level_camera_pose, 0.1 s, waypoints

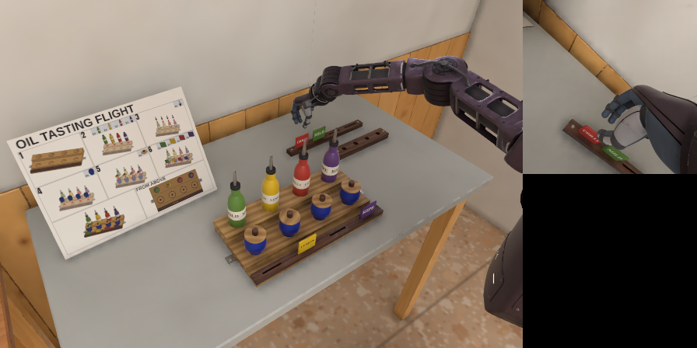R 122 652 975, 0 100 0, -55 0 83, 17, tips 13 24 104, 20 55 105, 5 54 105, -8 34 56, -18 32 50. Base. Camera 766, 0 66 75, 100 0 0
R530663494500600500445500583017t500500500i500500500m500500500r500500500l500500500 B500500500

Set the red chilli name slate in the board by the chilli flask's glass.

R532670497499600501445499583017t500499500i500501500m501501500r500500499 B500501500
